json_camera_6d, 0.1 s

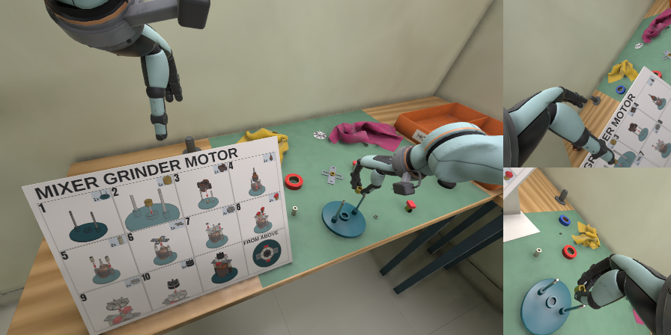R 259 47 500, -3 73 68, -38 -64 67, 8, tips 13 28 104, 20 48 105, 5 48 105. L -111 -76 280, -2 73 69, 10 68 -72, 81, tips 13 10 103, 18 -89 104, 3 -90 105. Base. Camera 507, 2 -73 -69
{"right": {"position": [0.259, 0.047, 0.500], "rotation": [-0.924, 0.239, -0.297, -0.380, -0.640, 0.668], "gripper": 0.008, "thumb": [0.013, 0.028, 0.104], "index": [0.020, 0.048, 0.105], "middle": [0.005, 0.048, 0.105]}, "left": {"position": [-0.111, -0.076, 0.280], "rotation": [0.995, -0.055, 0.084, 0.099, 0.683, -0.724], "gripper": 0.081, "thumb": [0.013, 0.010, 0.103], "index": [0.018, -0.089, 0.104], "middle": [0.003, -0.090, 0.105]}, "base": [0.000, 0.000, 0.000]}

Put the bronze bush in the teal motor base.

{"right": {"position": [0.258, 0.048, 0.500], "rotation": [-0.928, 0.233, -0.292, -0.372, -0.641, 0.671], "gripper": 0.000, "thumb": [0.014, 0.038, 0.101], "index": [0.019, 0.044, 0.104], "middle": [0.005, 0.043, 0.103]}, "left": {"position": [-0.111, -0.075, 0.280], "rotation": [0.995, -0.055, 0.083, 0.099, 0.683, -0.724], "gripper": 0.081, "thumb": [0.013, 0.010, 0.103], "index": [0.018, -0.089, 0.104], "middle": [0.003, -0.090, 0.105]}, "base": [0.000, 0.000, 0.000]}
